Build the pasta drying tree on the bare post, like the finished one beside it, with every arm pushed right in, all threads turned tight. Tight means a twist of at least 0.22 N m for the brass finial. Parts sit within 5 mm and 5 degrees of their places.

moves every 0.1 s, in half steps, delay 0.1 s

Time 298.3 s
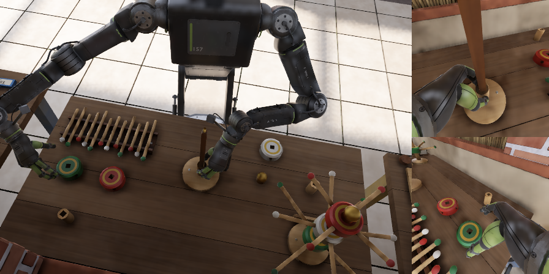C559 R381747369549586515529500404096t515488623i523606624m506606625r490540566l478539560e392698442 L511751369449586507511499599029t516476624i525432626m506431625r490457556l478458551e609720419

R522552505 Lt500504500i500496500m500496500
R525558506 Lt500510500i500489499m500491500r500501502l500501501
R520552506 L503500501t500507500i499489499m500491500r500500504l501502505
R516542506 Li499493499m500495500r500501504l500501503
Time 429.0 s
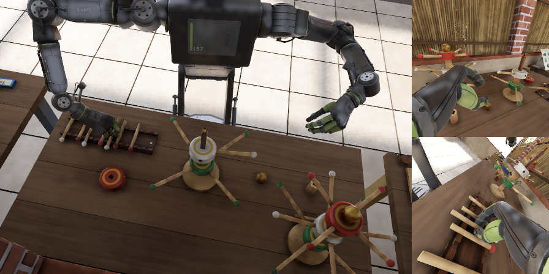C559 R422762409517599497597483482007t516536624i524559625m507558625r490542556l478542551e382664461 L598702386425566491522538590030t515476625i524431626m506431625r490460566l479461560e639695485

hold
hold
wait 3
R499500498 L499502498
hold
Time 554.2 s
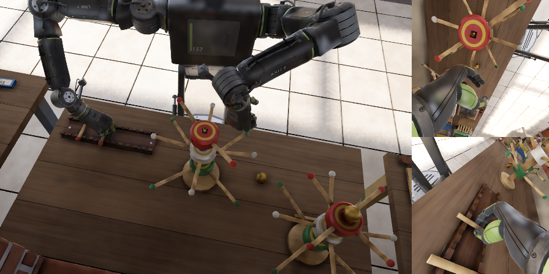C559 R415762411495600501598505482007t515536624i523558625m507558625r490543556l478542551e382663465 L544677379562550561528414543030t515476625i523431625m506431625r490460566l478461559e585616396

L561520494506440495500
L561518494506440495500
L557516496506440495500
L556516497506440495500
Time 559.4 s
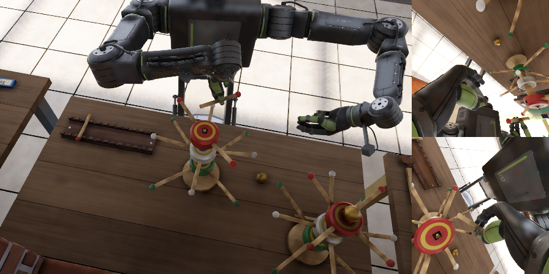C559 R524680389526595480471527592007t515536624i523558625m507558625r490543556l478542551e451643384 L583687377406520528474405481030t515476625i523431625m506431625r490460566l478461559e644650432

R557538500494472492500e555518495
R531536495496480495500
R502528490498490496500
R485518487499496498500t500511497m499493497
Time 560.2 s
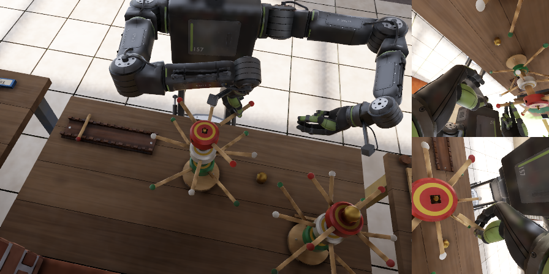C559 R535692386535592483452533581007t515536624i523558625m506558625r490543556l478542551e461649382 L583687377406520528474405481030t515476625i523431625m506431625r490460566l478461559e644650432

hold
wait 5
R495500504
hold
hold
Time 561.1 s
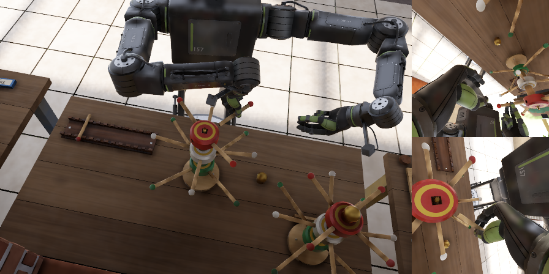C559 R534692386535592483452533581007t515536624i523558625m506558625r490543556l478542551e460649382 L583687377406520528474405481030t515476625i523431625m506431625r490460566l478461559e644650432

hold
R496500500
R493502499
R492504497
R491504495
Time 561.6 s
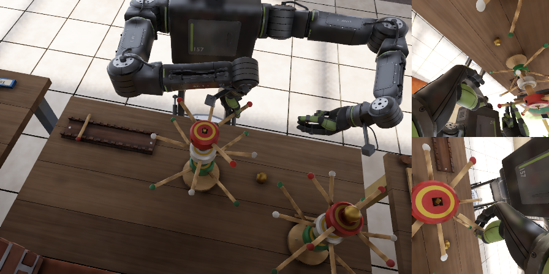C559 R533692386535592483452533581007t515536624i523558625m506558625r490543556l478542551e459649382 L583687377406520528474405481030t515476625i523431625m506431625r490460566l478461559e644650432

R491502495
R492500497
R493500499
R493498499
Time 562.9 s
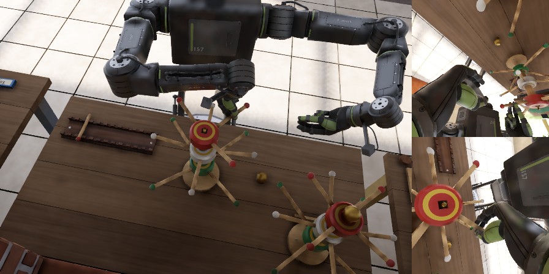C559 R531692384535592483452533581007t514536624i523558625m506558625r490543556l478542551e457650382 L583687377406520528474405481030t515476625i523431625m506431625r490460566l478461559e644650432

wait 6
Rt501506498i500497499m500496498
R496500502t499500500i500499500m500499500
Rt500498500i500502500m500502500
Rt500496500i500505500m500505500
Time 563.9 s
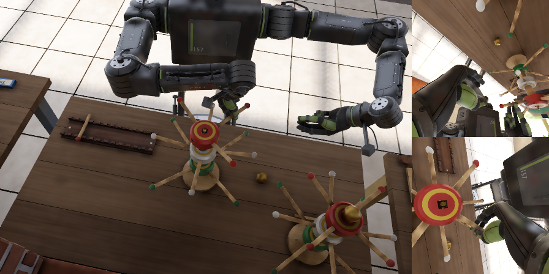C559 R532692385535592483452533581009t514534625i524558625m506558625r490543556l478542551e458650382 L583687377406520528474405481030t515476625i523431625m506431625r490460566l478461559e644650432

hold
Rt500497500i500502500m500504500r500499501l500500501
Ri500501500r500498504l500499504
Rl501497504
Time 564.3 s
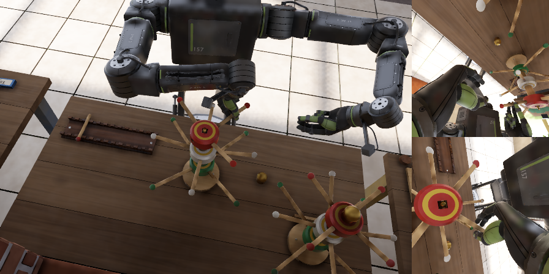C559 R532692385535592483452533581017t514531624i524563625m506563625r490543556l478542551e458650382 L583687377406520528474405481030t515476625i523431625m506431625r490460566l478461559e644650432

Rr500498506l500499504
Ri500501500r500500504
Rt501500500r500500504l500500502
Rr500500503
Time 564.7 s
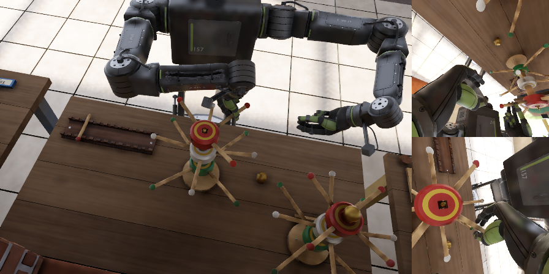C559 R531692384535592483452533581019t514530624i524563625m506564625r490541562l478540556e458650382 L583687377406520528474405481030t515476625i523431625m506431625r490460566l478461559e644650432

R496500502t500494500i500506501m500505500l501500502 L497500503
R495496502t500494500r500500502 L492500510500504500500
R493488503i500504500l500500502 L480500520499510503500
R485474505r500500501e486482504 L460502538501522506500
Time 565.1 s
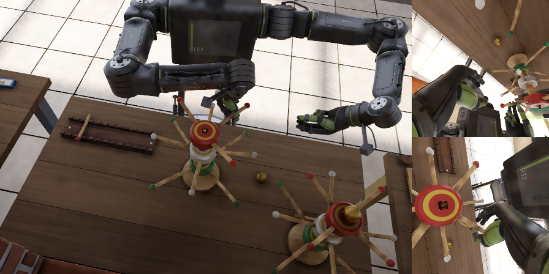C559 R531691385535592483452533581028t515525625i524569626m506568625r490541565l479540558e457650382 L582687378407520530474405482030t515476625i523431625m506431625r490460566l478461559e644650432

R474462505501504497500t500507500i500494500m500495500l500499502e473468508 L442506557502532510500
R454458501506510493500t500506500i500495500e443476510 L429508572503540512500
R434460495510518489500t500506500i500495500m500495500e420496512 L421508578504544514500
R414470489513528485500t500502499m500499499e395514519 L417506579504544514500
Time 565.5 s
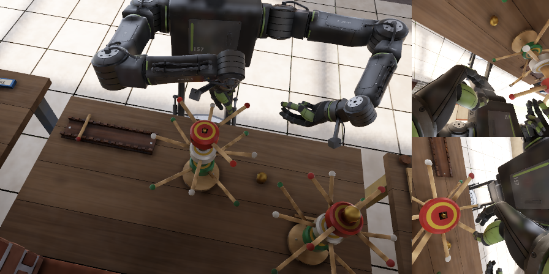C559 R524683385538591484458533585019t515530625i524564626m506564625r490541566l478539560e451645384 L570689392416512553477404486030t515476625i523431625m506431625r490460566l478461559e643650430

R402482487517534484500t501506498i499496499m500497499r500500499l501500499e382524530 L417506579506544513500
R395494491519540485500t500502500i500499500m500499500r500499500e379530542 L422508575507540510500
R395504495520544486500t500506499i500497499m500497499r500500498l500501498e378532556 L429508565506534508500
R397516501521544488500t501508498i500496499m500496499r500500497l500500497 L443506548503522507500
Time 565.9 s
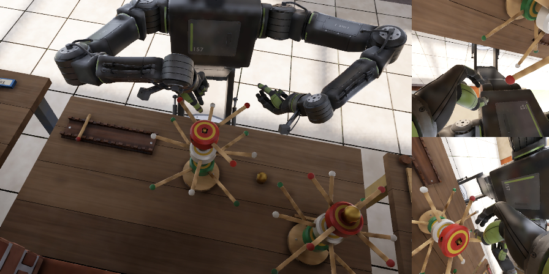C559 R502680382544588484487524596013t515534624i523561625m506562625r490540566l479539559e426649390 L553690410437503577481402488030t515476625i523431625m506431625r490460566l478461559e638648419

R400528506520544491500t500497500i500501500m500501500r500500501l500500501 L454506530502512504500
R404538511519546494500t499495501i500502501m500501501 L461506520
R405546514519548494500t499494502r500500502l500500502e412534595 L465504514
R407554518519548494500e418530605 L468504512
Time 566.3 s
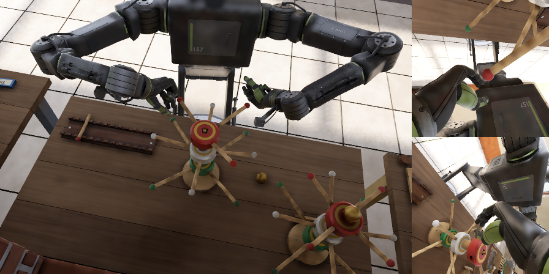C559 R480687383544588481523509597013t515534624i524561625m506561625r490540566l479539559e403659407 L543691417444500583483402488030t515476625i523431625m506431625r490460566l478461559e632647411

R409558522518546496500e432524610 L472504511
R409564526519548498500e442520619 L481504506
R409568528517548499500e455512617 L491502504
R410572530515548500500
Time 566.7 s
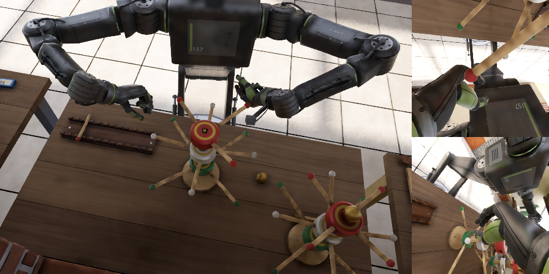C559 R460700388539589478557495582014t515532624i524562625m506561625r490540566l479539559e387664432 L538692418443500582483402488030t515476625i523431625m506431625r490460566l478461559e629647407

R411576532516550501500
R414578533517548503500
R414576533515548504500
R415576534516548506500
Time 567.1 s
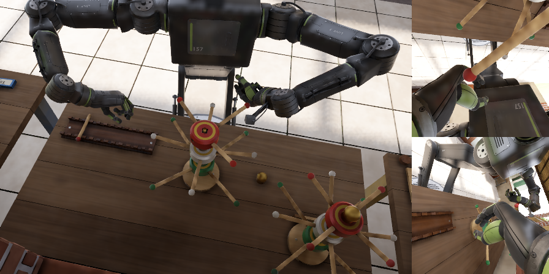C559 R440717395530593476583487555014t515532624i524562625m506561625r490540566l479539559e382664456 L538692419443500582483402488030t515476625i523431625m506431625r490460566l478461559e629647407

R415576536518546510500
R415576536519546513500
R415576534519544513500
R415574534520544515500e503496525
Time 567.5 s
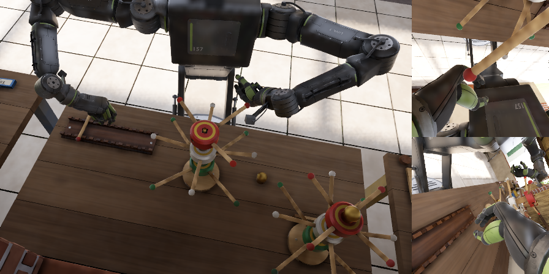C559 R420734404515597481597489520014t515532624i524562625m506561625r490540566l479539559e382659470 L538692419443500582483402488030t515476625i523431625m506431625r490460566l478461559e629647407

R418568533524542518500
R428560531521538517500
R439552526518530516500
R459532516514520511500
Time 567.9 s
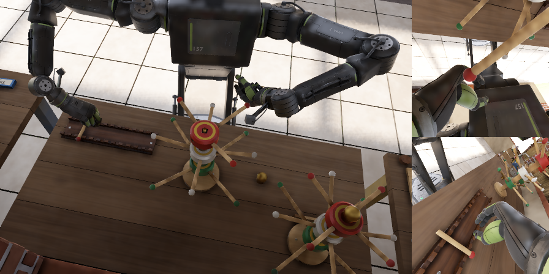C559 R402749412500600495599500489014t515532624i524562625m506561625r490540566l479539559e383658473 L538692419443500582483402488030t515476625i523431625m506431625r490460566l478461559e629647407

R478516510508510507500
R493506503503504503500
hold
R503500501
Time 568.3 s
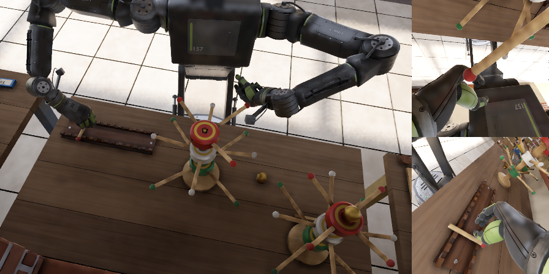C559 R397752414495600501598505482014t515532624i524562625m506561625r490540566l479539559e383658472 L538692419443500582483402488030t515476625i523431625m506431625r490460566l478461559e629647407

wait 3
R502500499
R504500498
hold
hold
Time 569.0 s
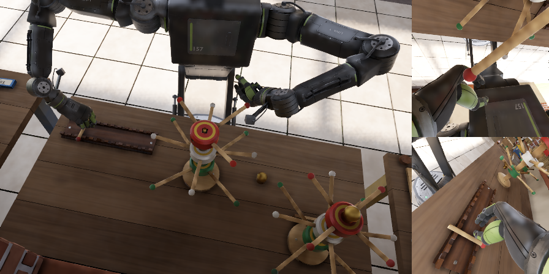C559 R398752414495600501598505482014t515532624i524562625m506561625r490540566l479539559e383658472 L538692419443500582483402488030t515476625i523431625m506431625r490460566l478461559e629647407

hold
L496500500
L489498496
L485498491
L482500489
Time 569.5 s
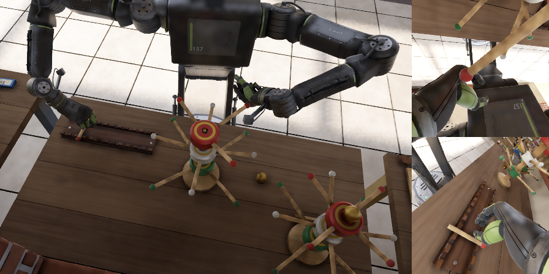C559 R398752414495600501598505482014t515532624i524562625m506561625r490540566l479539559e383658472 L536691418443500582483402488030t515476625i523431625m506431625r490460566l478461559e628647406

L482502489
L484504490
L483504488
L477506484
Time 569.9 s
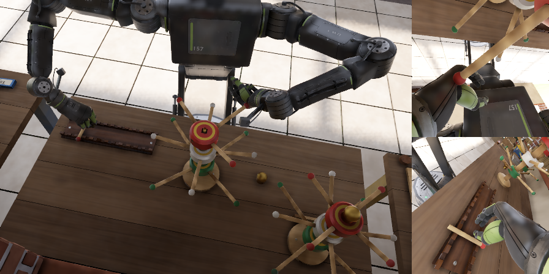C559 R398752414495600501598505482014t515532624i524562625m506561625r490540566l479539559e383658472 L533692416442500581483402488030t515476625i523431625m506431625r490460566l478461559e625646403

L474506481e475512474
L474506481e474520472
L475506483e472512473
L477504484
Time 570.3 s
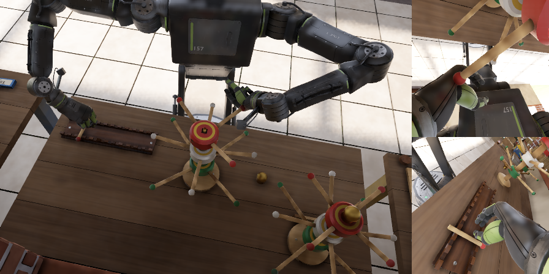C559 R398752414495600501598505482014t515532624i524562625m506561625r490540566l479539559e383658472 L529693414440501580483402488030t515476625i523431625m506431625r490460566l478461559e623648401

L480504485
L483504488
hold
hold
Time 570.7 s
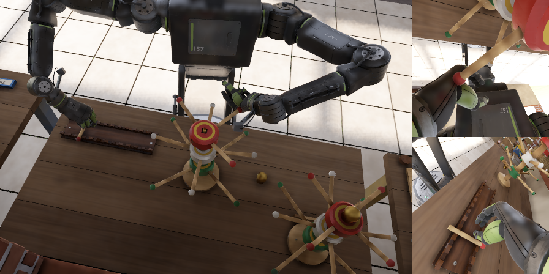C559 R398752414495600501598505482014t515532624i524562625m506561625r490540566l479539559e383659472 L527693413439501579483402488030t515476625i523431625m506431625r490460566l478461559e621649399

hold
L491502491
Lt501500499
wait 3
R493504499 L493502494
R485508500 L498500496t500500501
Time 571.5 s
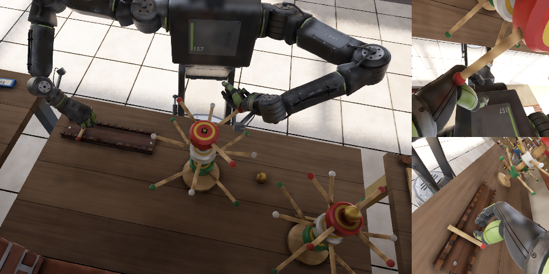C559 R398752414495600501598505482014t515532624i524562625m506561625r490540566l479539559e383659472 L527693412439501579483402488030t515476624i523431625m506431625r490460566l478461559e621649399

R477516502 L507498501
R471520504 L521496502
R480524505 L541494493
R493526503 L559494480498506501500
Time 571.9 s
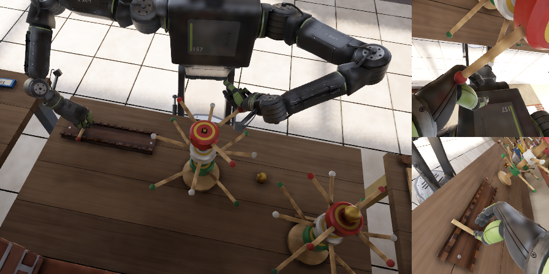C559 R393755415496600501598505482014t515532624i524562625m506561625r490540566l479539559e382659471 L529692413441500581483402488030t515476625i523431625m506431625r490460566l478461559e622649400

R498526501 L575498462494498501500
R500524500 L583502447487492501500e543502546
R503518501 L592508436477484504500e550500561
R501512502t500506500i500495500m500496500 L597514434472476506500
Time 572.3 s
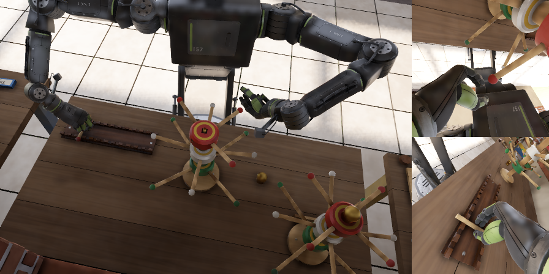C559 R392761415496600501598505482014t515532624i524562625m506561625r490540566l479539559e382661467 L544692404440504580484402493030t515476625i523431625m506431625r490460566l478461559e630650408

L597518434468470508500
Ri500494500m500496500 L595522433467468509500
Ri500498499m500499499 L588522438467468510500
Rt501509497i499497498m500498498r500500498l500500499 L580518448472472511500
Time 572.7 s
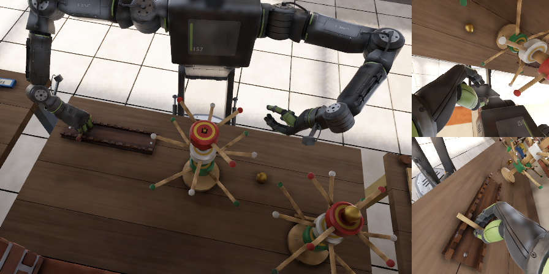C559 R392762415495600501598505482009t515535625i524558626m506559626r490540566l479539559e382662467 L564696388424517562489401513030t515476625i523431625m506431625r490460566l478461559e642654424

Rt502514495i499495498m500496498r500500497l501500497 L553510467479480507500
Rt502514495i499494498m500495498 L529506482488488503500
Ri499493498m500494498r500500497l501501497 L512502492
Rr500500497l501501497
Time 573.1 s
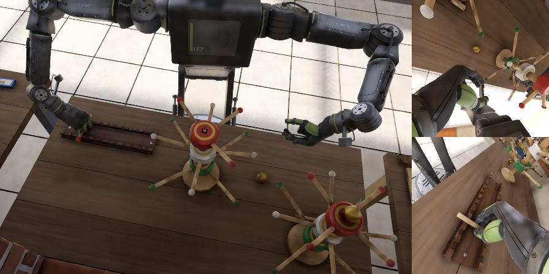C559 R392762415495600501598505482007t515537624i524559626m506559625r490540563l479539557e382662467 L576699379414521546492404527030t515476625i523431625m506431625r490460566l478461559e646658434

L498500501500500500500
Rr500500497l500500498
hold
Rr500501497l500500498
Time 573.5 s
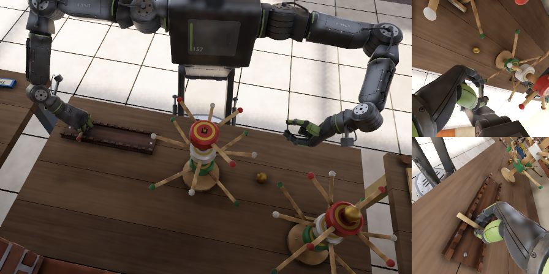C559 R392762415495600501598505482007t515536624i524558626m506559625r490540560l479540554e382662467 L576699379413521545492404528030t515476625i523431625m506431625r490460566l478461559e646658434

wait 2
Rr499501499l500501499
hold
L500502500
Rr500501499l500501499
L500502500
hold
L500500500
